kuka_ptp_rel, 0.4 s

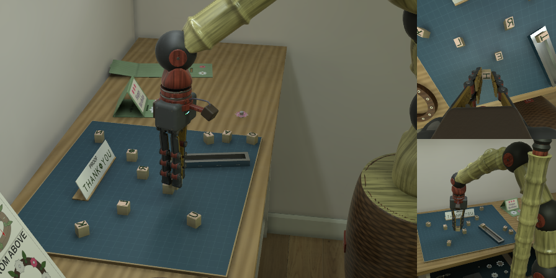R joints -18 15 20 90 1 53 35, 591 184 90, 1 1 -100, -30 -95 -2, 23. Torso joints 120. Base. Camera 331 1352 811, 14 -87 -47, -99 -16 1

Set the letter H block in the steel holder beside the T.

PTP_REL {A1 9.74, A2 -2.22, A3 0.39, A4 1.82, A5 0.07, A6 0.02, A7 -26.94}
GRIP(17.8)
